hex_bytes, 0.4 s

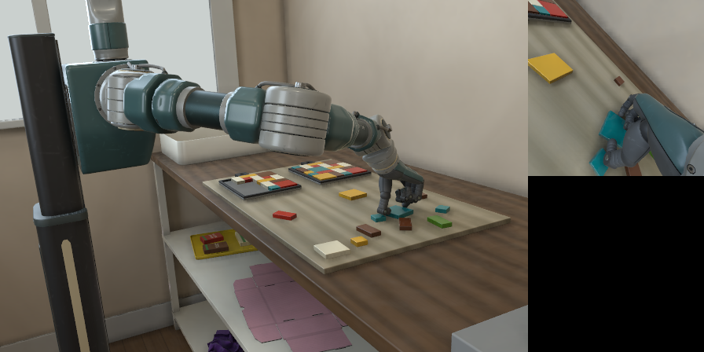R 274 384 1062, 0 100 0, 80 0 60, 28, tips 16 17 107, 16 77 108, 6 43 69, -10 40 61, -21 40 55. Base. Camera 400, -2 25 97, 100 7 0

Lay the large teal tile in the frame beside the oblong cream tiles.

8127FD780800800800DC980D81D7F480A7DC7F48008007E880280F7EA7F97FD7F1800800800
